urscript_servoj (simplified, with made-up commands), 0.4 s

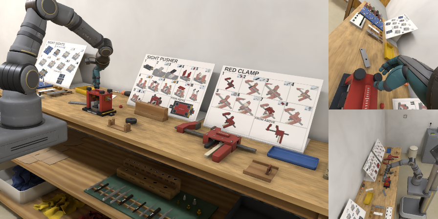R joints -21 21 -24 104 54 51 -94, 498 100 124, -1 -1 -100, 50 87 -1, 29, tips 13 19 105, 20 60 105, 5 61 106. Torso joints 559. Base. Camera -444 -924 422, 80 53 -28, 57 -82 7
servoj([-0.3725, 0.3665, -0.4242, 1.8110, 0.9507, 0.8890, -1.6408])
rq_move(163)
set_thumb([0.013, 0.019, 0.105])
set_index([0.020, 0.060, 0.105])
set_middle([0.005, 0.061, 0.106])
set_torso([0.559])
set_base([0.000, 0.000, 0.0000])

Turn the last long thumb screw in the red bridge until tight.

servoj([-0.1899, 0.7313, -0.2650, 1.2299, 0.7218, 1.5772, -2.2138])
set_thumb([0.012, 0.018, 0.105])
set_base([0.000, 0.000, -0.0002])
